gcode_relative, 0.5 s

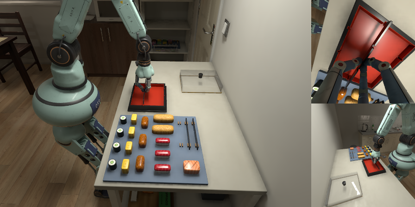R 343 23 61, 0 0 -100, 100 0 0, 2, tips 0 -11 147, 6 5 146, -6 5 146. Base. Camera 424 -834 641, -2 79 -62, 100 3 0

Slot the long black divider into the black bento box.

G91 G1 X-1.3 Y1.6 Z-5.6 A-2.3 B-0.3 C-0.4 S0.0
